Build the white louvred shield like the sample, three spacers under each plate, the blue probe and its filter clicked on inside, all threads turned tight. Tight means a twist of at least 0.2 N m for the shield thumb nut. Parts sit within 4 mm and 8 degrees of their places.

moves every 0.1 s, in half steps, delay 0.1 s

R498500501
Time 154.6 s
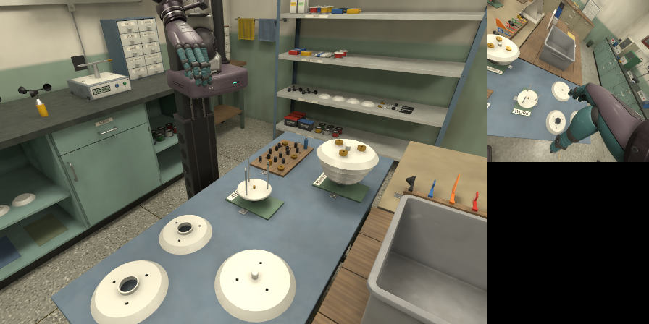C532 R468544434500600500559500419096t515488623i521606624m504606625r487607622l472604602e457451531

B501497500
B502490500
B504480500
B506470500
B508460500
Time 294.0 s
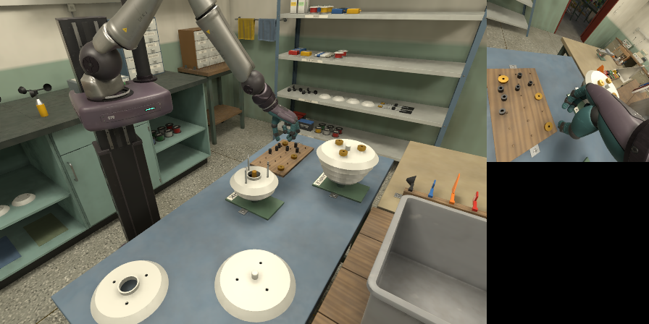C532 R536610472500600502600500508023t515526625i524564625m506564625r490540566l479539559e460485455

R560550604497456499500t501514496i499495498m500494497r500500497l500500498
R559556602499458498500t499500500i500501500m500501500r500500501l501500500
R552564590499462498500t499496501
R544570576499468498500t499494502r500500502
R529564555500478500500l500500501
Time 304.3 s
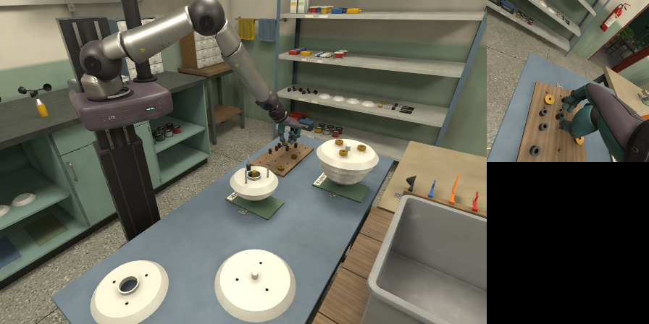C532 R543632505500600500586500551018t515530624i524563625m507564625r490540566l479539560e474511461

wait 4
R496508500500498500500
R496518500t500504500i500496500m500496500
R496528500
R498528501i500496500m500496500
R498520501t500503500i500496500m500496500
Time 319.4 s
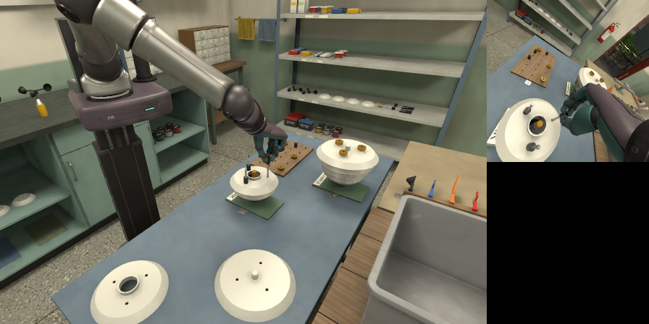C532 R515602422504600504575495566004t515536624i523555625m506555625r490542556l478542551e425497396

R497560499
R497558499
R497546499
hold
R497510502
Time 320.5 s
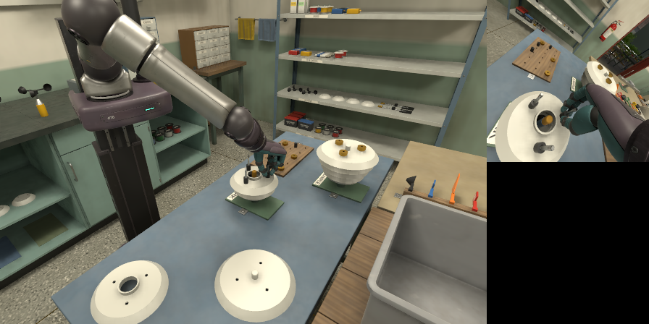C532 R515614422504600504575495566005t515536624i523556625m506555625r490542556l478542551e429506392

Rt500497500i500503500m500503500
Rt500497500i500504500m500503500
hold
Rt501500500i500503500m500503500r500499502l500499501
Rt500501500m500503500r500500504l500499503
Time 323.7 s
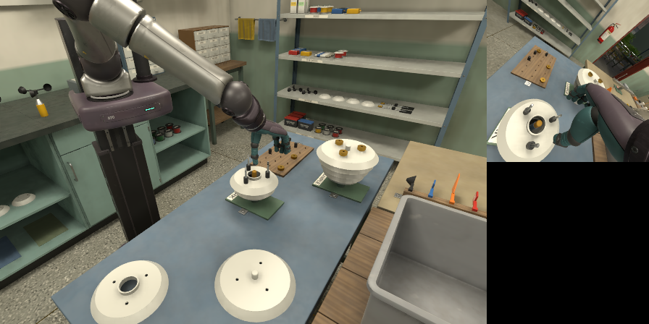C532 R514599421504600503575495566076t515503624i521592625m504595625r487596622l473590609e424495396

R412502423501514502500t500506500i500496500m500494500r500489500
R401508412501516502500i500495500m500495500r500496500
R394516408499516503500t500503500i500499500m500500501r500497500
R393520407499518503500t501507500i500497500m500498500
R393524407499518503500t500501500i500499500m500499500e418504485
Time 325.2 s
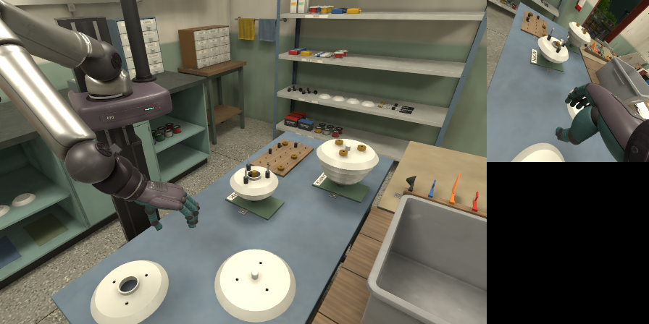C532 R453613366501600504594498535054t515512624i521581625m504582625r487583622l473585609e375502386

R403554415500516504500
R411560422501516502500
R424566433501512502500
R446562455500508500500
R471550477
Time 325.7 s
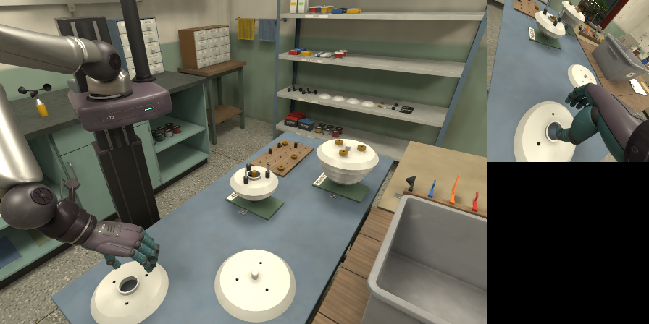C532 R433625348500600506597499524055t515512624i521581625m504582625r487583622l473585609e366514384

R489530493498502501500
hold
hold
hold
hold
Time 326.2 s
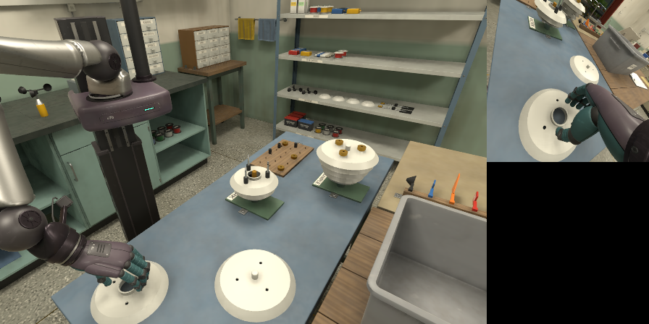C532 R430632345499600505597500522055t515512624i521581625m504582625r487583622l473585609e365520383

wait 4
R502498503
hold
R504498502
hold
hold
hold
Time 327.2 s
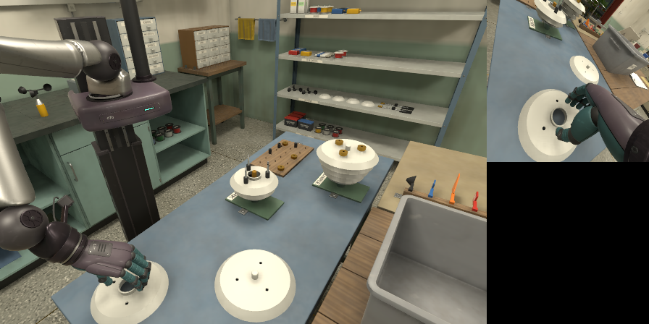C532 R430632345499600505597500522055t515512624i521581625m504582625r487583622l473585609e365520383

R500506504
R500514504
R500526504
R499532503500502500500
R499532503
R499524503
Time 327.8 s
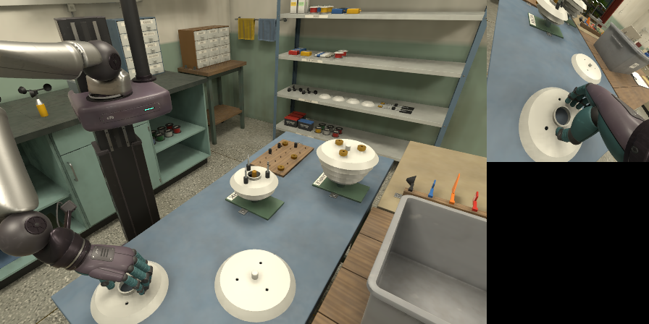C532 R430636345499600505598500522055t515512624i521581625m504582625r487583622l473585609e366522382

R501514502
hold
Rt500512500i500488500m500489501r500488500l500487500
hold
Ri500494500r500493499l500495500
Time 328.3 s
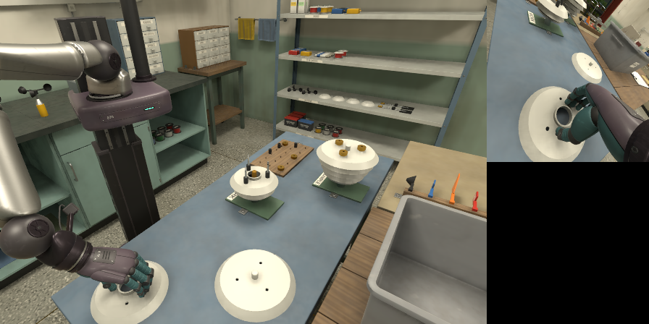C532 R431637345500600505598499522046t515515624i521575626m504578625r487576622l473577609e366524382

Rt500498500i500499500r500496499l500498500
Rr500498500
Rt500502500i500498500m499500500r500496500l500495500
Rt500510499i500494499m500499500
Rt501518497i500491498m500497499
Rt501522496i500488497m500494499
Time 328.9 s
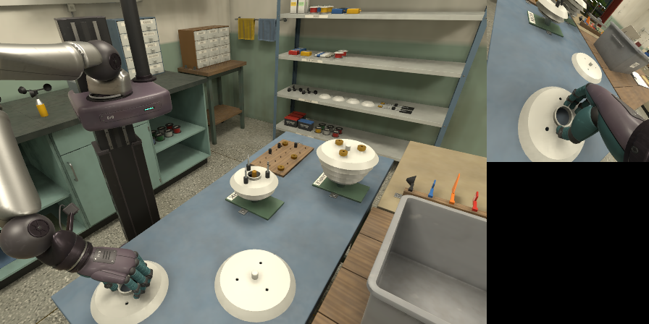C532 R431638345499600505598499522042t515516624i521572626m504575625r487568621l472569609e366524382

Rm500493499
Ri499488497m500492499r500499500
Rl500499500
hold
hold
hold
R497510502500500500500t503521496m499494499
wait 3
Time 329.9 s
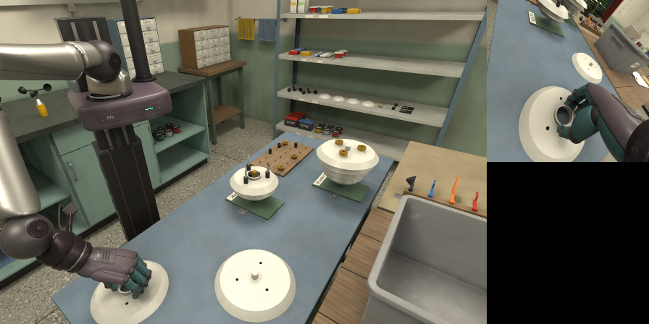C532 R430638345499600505598500522039t515518624i521572625m504571624r488567621l472568609e366524382

R498498501i500486497m500497499
R500482504500502500500
R513454518500506500500
R529424534500510500500t502516497i500487497m500498500
R551410556500516500500t502513498i500489498
R564408572500522500500t502514498i499488498
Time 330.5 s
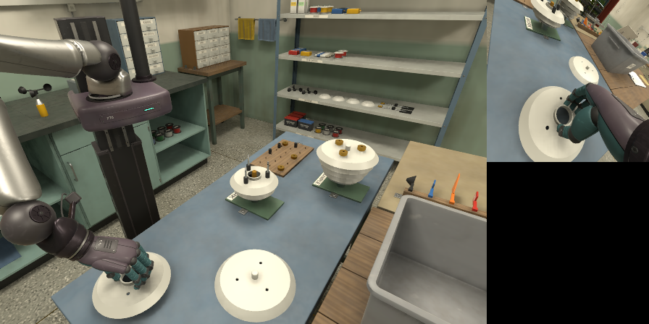C532 R433630348499600505598500518039t515518624i521572626m504572625r488567621l472568609e365518383

R576414581500526500500t502516497i499487497m500497499
R580420588500526500500t502518497i499486497
R582428591500528500500t502520496i500485496
R585432592500528500500
R585436592500530500500t501519496
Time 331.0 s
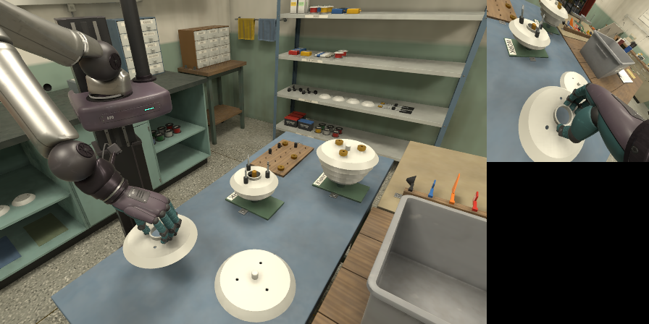C532 R449613365500600505600500500038t516518624i521572626m504571625r488567621l472568609e370498389

R586440594502528499500
R587442595501528497500
R588444597499528498500
R588448597500530500500
R589452599500530500500
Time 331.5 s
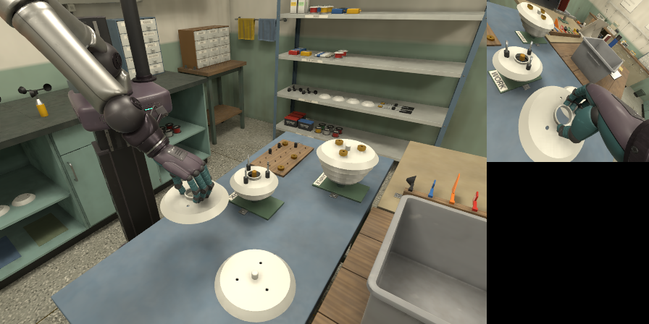C532 R470599387502600505597500476038t515518624i522572626m504571625r487567621l472568609e388479400

R589456599500532500500
R591458598500532500500e619442591
R592464600500532500500
R592470600500532500500
R591482602500530500500
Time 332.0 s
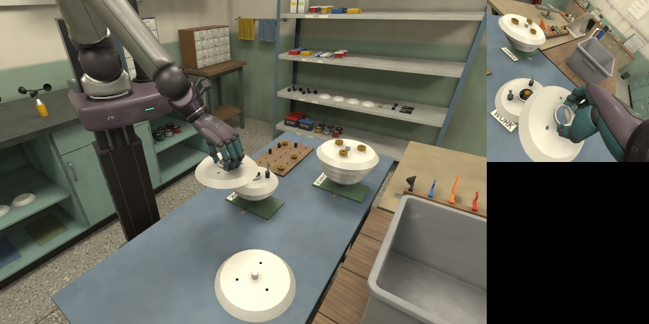C532 R488592405502600505590500456038t515518624i522572626m504571625r487567621l472568609e408469414

R589494599500530500500
R573520583500524500500
R554542561500518500500
R529552534500510500500
R511546515e538540466
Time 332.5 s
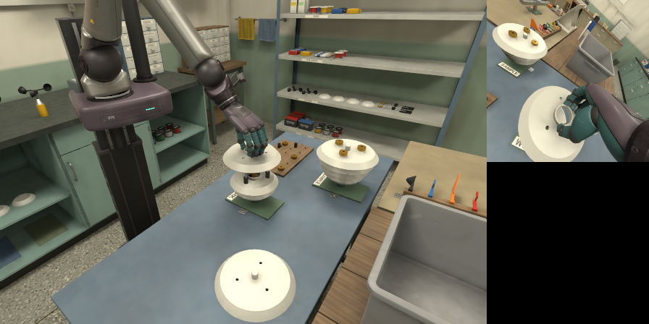C532 R504595422503600504580500440038t515518624i522572626m504571625r487567621l472568609e430467431

R501528506
R497512502499500498500
hold
hold
hold
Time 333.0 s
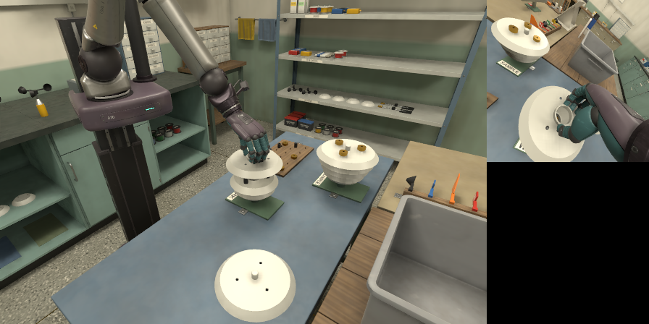C532 R505600423504600504580500439038t515518624i522572626m504571625r487567621l472568609e435473427

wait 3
R497498499
R495498499
hold
R495498499
hold
hold
R497500499
R498502497
R498506497
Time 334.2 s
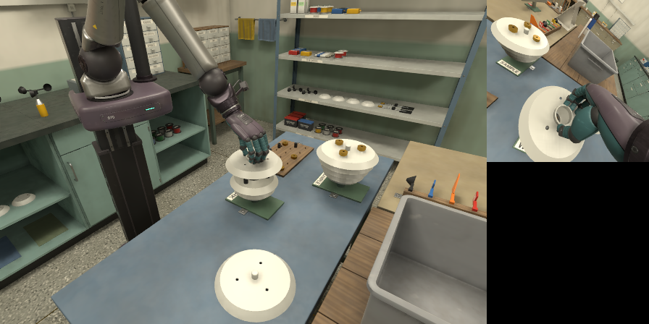C532 R505600423503600504580500440038t515518624i522572626m504571625r487567621l472568609e435473426

R498508497
R497510499
R497510502
R497508502
Rt503519496i498485496m501497499
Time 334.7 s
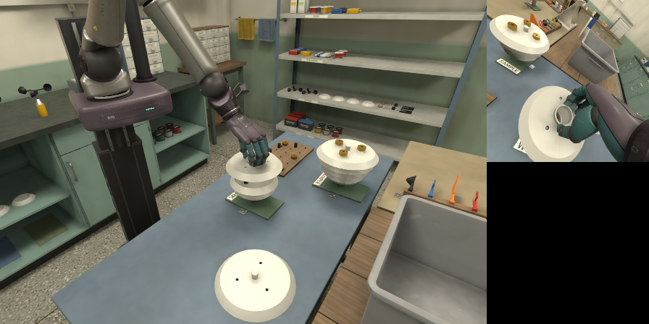C532 R505602423503600504580500439038t515518624i522572626m504571625r487567621l472568609e436474425

hold
hold
R497506499
R497514499
R497526499
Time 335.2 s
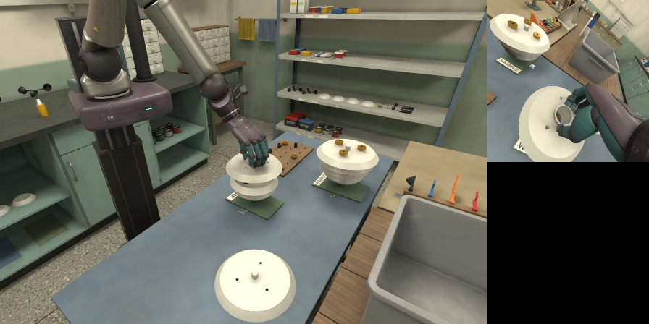C532 R505603423504600504580500440039t516518624i520572625m504571624r487567621l472568609e436475424

R498532501
R497532502
R497526502
hold
hold
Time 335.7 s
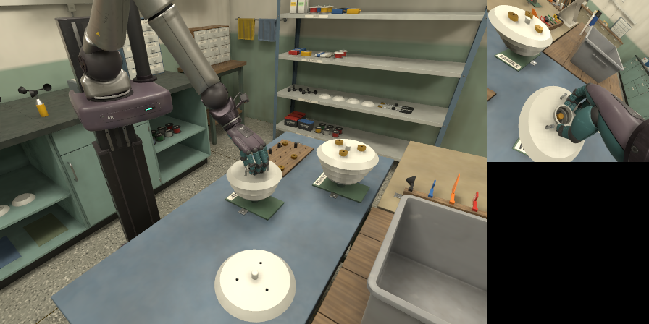C532 R505610423503600504580500440039t516518624i520573625m504571624r488567621l472568609e439480420

R496500500
Rt501519496i500485497
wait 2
R498498501t501510499i499492499m500498500
Rt501500500i499500500m500499500
Rt500498500i500502500m500502500r500502500l500502500
Rt500496500i500504500m500504500r500505500l500505500
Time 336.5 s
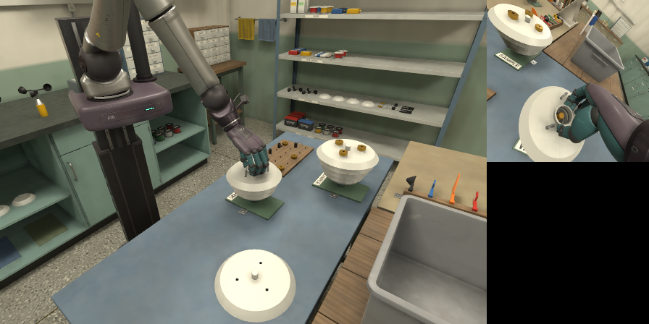C532 R505610423504600504580500440040t515517624i520573626m504572625r487567621l472568609e440481420

Rt500496500i500504500m500505500r500505500l500505500
Rt500497500
Rt500499500
hold
R497494499t500499500i500503499m500503500r500509500l500508500
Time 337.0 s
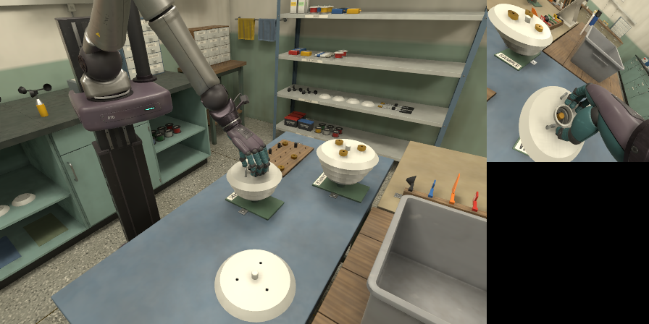C532 R505610423503600504580500440049t515513624i520578626m504577625r487572621l472574609e440481420

R497486499m500504500
R497470499i501502500l500508500
R497450502
R497444502
R497450502
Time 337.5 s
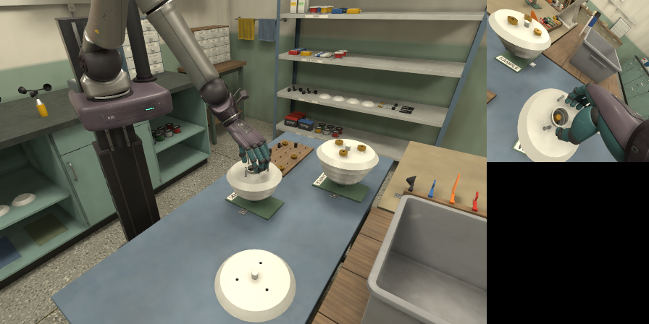C532 R505604423504600504580499440053t515512624i521581626m504581625r487581621l472584609e437475424

R497468499t500501500
R497482499m500500501
hold
hold
hold
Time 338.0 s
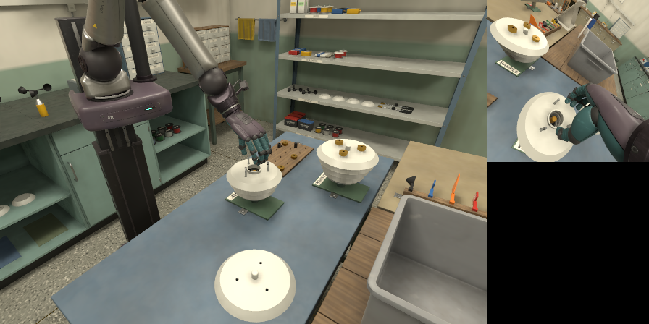C532 R505600423503600504580500440053t515513624i521581626m504581626r487581621l472584609e435472427

hold
Rt500497501i500504501m500502500r500499500
Rt500489501i501512501m500508500r500485495l501495500
Rt500481500i502519500m501517501r501469480l504473493
Rt500480498i502518498m502521500r502463457l506458474
Rt500486497i501512497m502517499r502477454l505465455
Rt500493498r501492469l502485460
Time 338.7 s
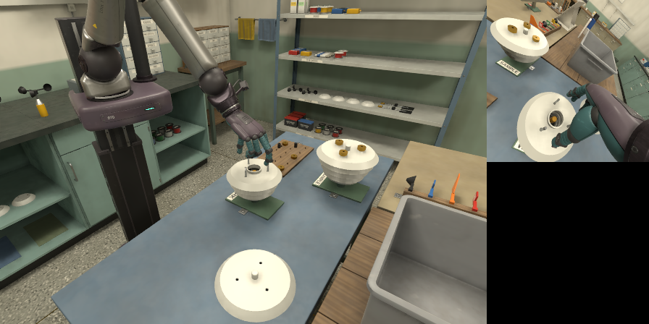C532 R505600423504600504580500440096t515491624i523602625m506603626r489540579l478540582e435472427

hold
Ri501504499r500501497
Rr500500498
hold
hold
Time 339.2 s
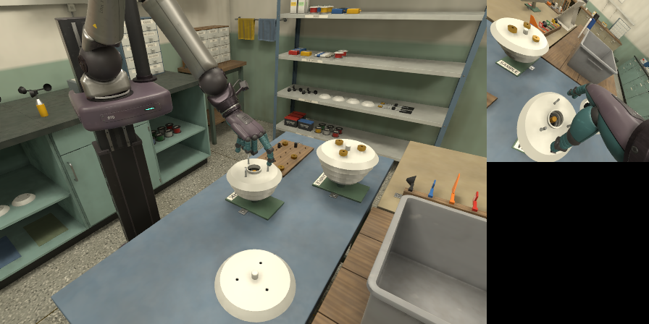C532 R505600423504600504580500440096t515488623i524605624m506607625r490540566l478539560e435472427

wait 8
R501492509500496500500t500513502i500494501m500493500
R503488521500492500500t500518502i500488501m500488500
R510490550498484501500i500486501m500488500
R515500579498474501500t500511500i500488500m500488500e516506512
R523510604498466501500t500511500i500489500m500488500
R526520619498460501500t500513500i500489500m500488500
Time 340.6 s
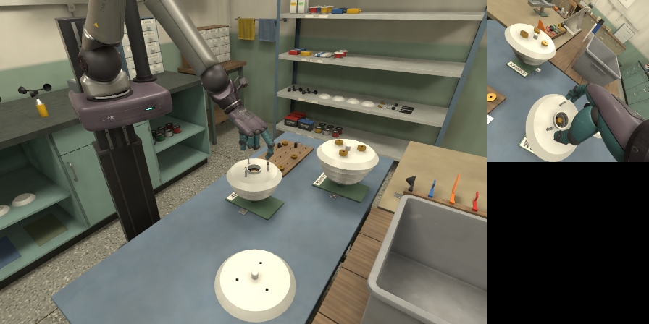C532 R507598429503600504584500446070t515506625i524590626m506592625r490540566l478539560e436471430

R529526624498458501500t500511500i500489500m500488500
R529530626498456501500t500509500i500488500m500488500
R529534626498456501500t500509500i500488500m500488500
R528538625500458500500t500510500i500488500m500488500
R527540623499458498500t500503499i500497499m500498499l500500499
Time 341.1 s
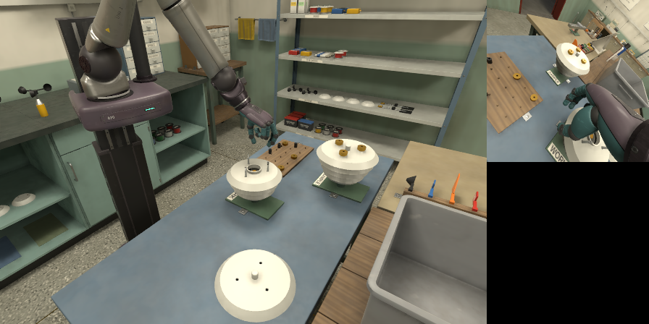C532 R513604455500600503597500474034t515522625i524571626m506572625r490540566l478539560e446477434

R527544620499458498500t501510497i499494498m500495498r500501498l501500498e562556524
R527548620497458499500t500503499i500497499m500498499r500501500l501500500e564560530
R527552620497460499500t501509498i499494499m500494499r500501499l501500499
R525558617497462499500t501513496i499493498m500493498r500500497l500500497
R524564611499464498500t501515495i499493498m500493498r500500497l501500497
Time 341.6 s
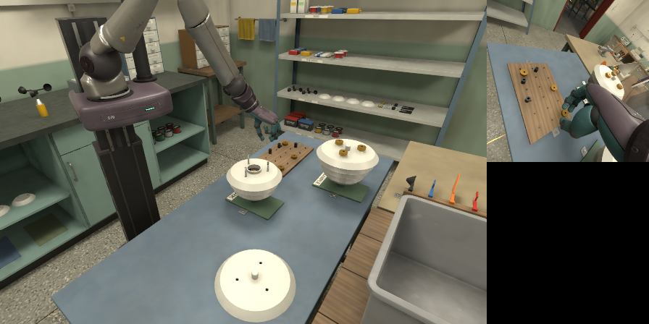C532 R520615483500600501600500507012t516535623i523561624m506563624r490541565l479539559e461491442

R520570595499468498500t499495502i501504502m500502502r500500502l500500501
R516572576500474500500t499487505r500500502l500500502
R510562550500482500500t499487504r500500502
R503546526r500500501l500500501
R499526510
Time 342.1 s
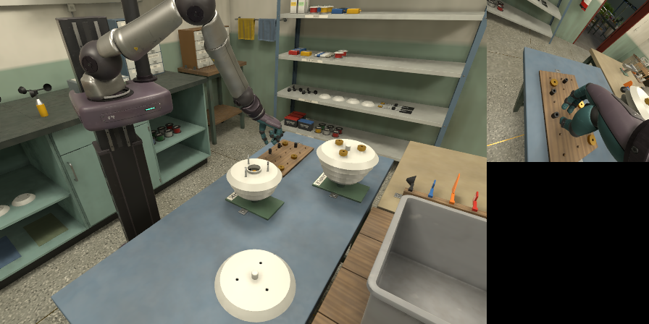C532 R525629500499600500596501526016t515532624i524563625m506563625r490540565l479539559e470504449

Rr500500501
hold
hold
hold
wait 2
R496508498
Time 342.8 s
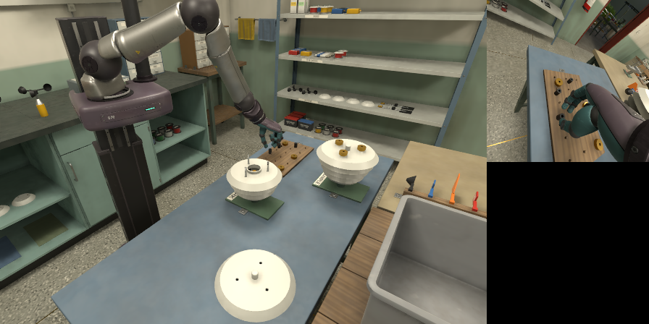C532 R525632501500600500596500528018t515530624i524563625m506563625r490540566l478539559e471507449

R496518498t500504500i500495500m500495500
R496528498
R497528499501500497500t500504500i500494500m500495500
R497520499t500504500i500496500m500496500
Rt500504500
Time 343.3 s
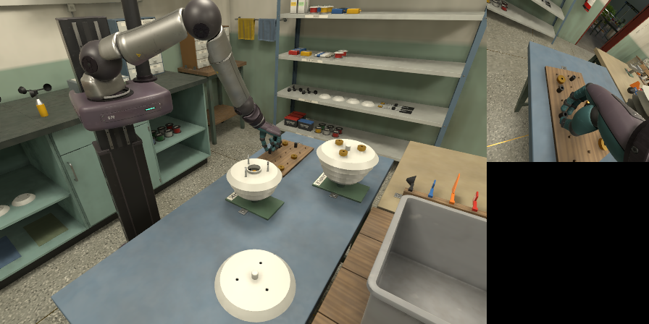C532 R524637501500600500596500528009t515534624i524558626m506558625r490540566l478539559e472511447

Rt500501499m500499499
Rt500505498i499497498m500498498r500500499l501500499
Rt501509497i499494498m500496498r500500497l501500497
Rt501510497
R498492501r500500497l501500497
R498480501t501510497m499495498r500500497e496486500
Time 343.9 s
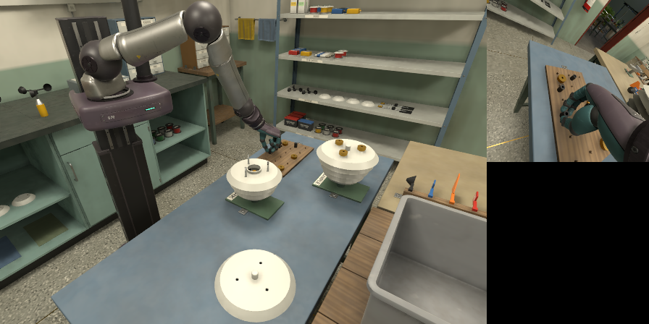C532 R525637500501600500596499528005t515536624i524556625m506556625r490540563l479539557e473513446

R495460496i498494498l500500498
R492434486r500500497l500500498
R486414467
R475408440r500501497l500501498
R467412418
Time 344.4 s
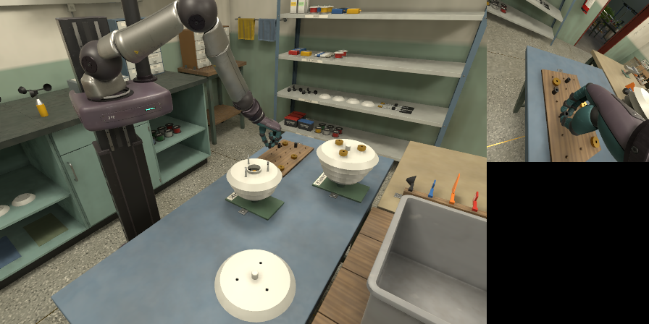C532 R524628498501600500596499528004t516536624i524556626m506556625r490540559l479539554e469504445

R462420402
R460428394t500510497r500501499l500501499
R458436390502498499500
R458442386
R457446384501500497500r499501499l500501499
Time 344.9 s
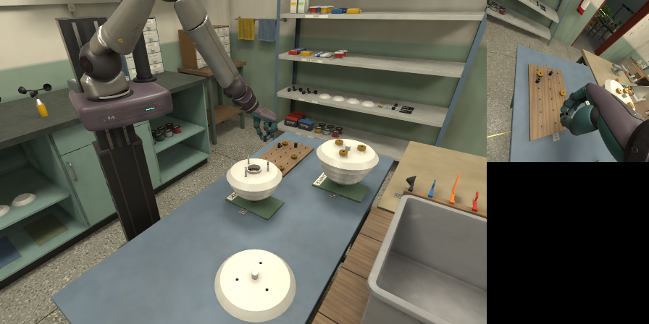C532 R517612479501600501596499528004t515536624i524556625m506556625r490541557l478541552e455487432

R457450384
R457452384
R456458382
R455462381499500498500
R455472385501500497500
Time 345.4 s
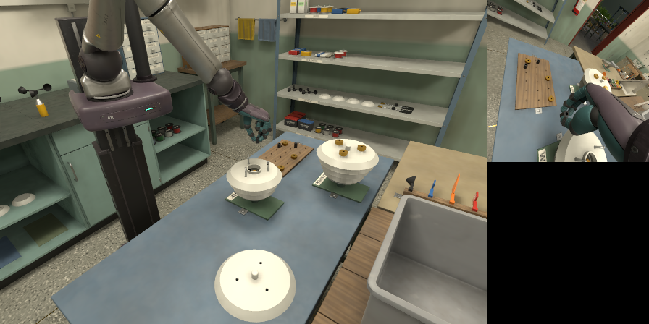C532 R508601454503600501596497528004t515536624i523556625m506556625r490542556l478542551e435479417

R461480396
R470494420
R481508451
R490514478
hold
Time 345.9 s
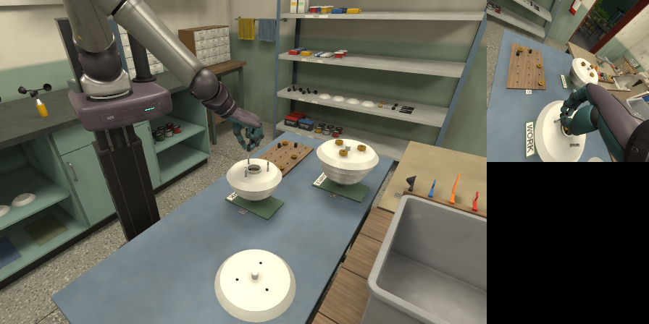C532 R501598434504600501596496528004t515536624i523556625m506556625r490542556l478542551e419479406

hold
Rm500496499r500501499
hold
hold
hold
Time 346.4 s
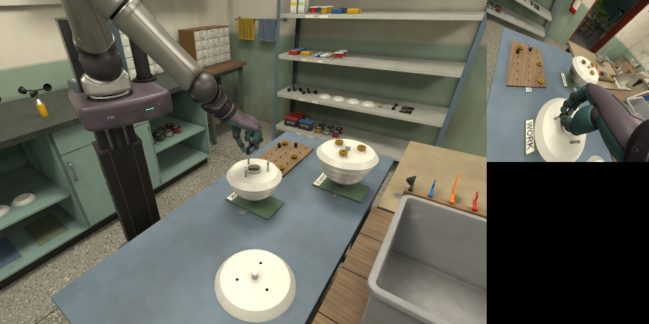C532 R501599433504600501596496528004t515536624i524556626m506556625r490543556l478542551e419481405

hold
R497500499502500499500
R497502499503500498500
R497508499
R497514502503500498500
R497524502
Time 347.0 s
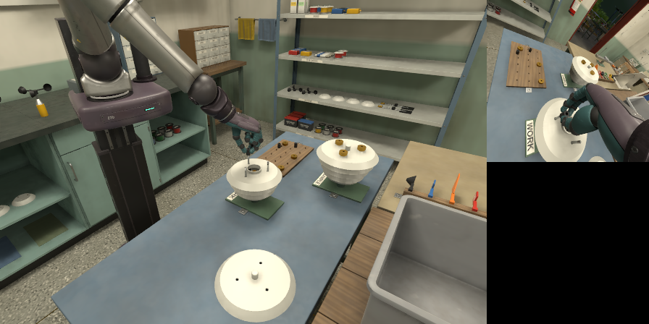C532 R501600433504600503596495528004t515536624i524556626m506556625r490543556l478542551e419482403

R498534501
R497538499
R498538501
R498526501
R498512501
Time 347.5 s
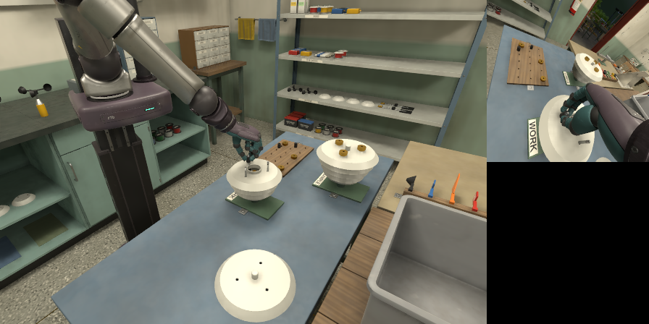C532 R501608433505600504596495528004t515536624i524556626m506556625r490543556l478542551e420489398

hold
hold
Rt501507498i499495498m500497498
Rt500502499i500498499m500499499
Rt500499500i500501500m500501500
Rt500497500i500504500m500503500
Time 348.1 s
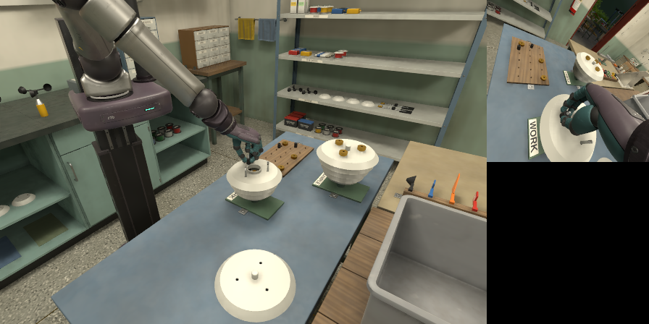C532 R501608433505600504596495528005t515536624i524556625m506556625r490543556l478542551e421491398

Rt500497500m500504500
Ri500503500
Rt500499500i500503500m500503500r500499502l500499501
Rr500498506l501498505
R496496500t500498500i500504500m501503500r500499505l500499504
